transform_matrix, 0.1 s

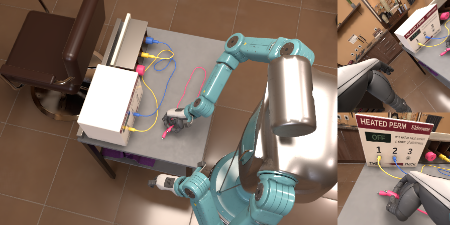R 446 -36 28, 13 53 -84, 89 -44 -14, 0, tips 18 36 106, 18 57 108, 6 43 65. L 377 242 229, -2 0 -100, -100 0 2, 96, tips 15 12 123, 21 -106 124, 4 -106 125. Base. Camera 256 496 1655, 12 -35 -93, -97 -24 -4
right matrix: 0.448 0.885 0.126 0.446 0.727 -0.442 0.526 -0.036 0.521 -0.144 -0.841 0.028; gripper: 0.000; thumb: 0.018 0.036 0.106; index: 0.018 0.057 0.108; middle: 0.006 0.043 0.065
left matrix: 0.000 -1.000 -0.021 0.377 -1.000 0.000 0.004 0.242 -0.004 0.021 -1.000 0.229; gripper: 0.096; thumb: 0.015 0.012 0.123; index: 0.021 -0.106 0.124; middle: 0.004 -0.106 0.125
base: 0.000 0.000 0.000

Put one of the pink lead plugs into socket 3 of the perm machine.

right matrix: 0.629 0.761 0.158 0.465 0.565 -0.587 0.580 -0.054 0.534 -0.276 -0.799 0.034; thumb: 0.019 0.048 0.099; index: 0.021 0.043 0.100; middle: 0.006 0.043 0.063
left matrix: 0.000 -1.000 -0.022 0.377 -1.000 -0.001 0.004 0.242 -0.004 0.022 -1.000 0.229
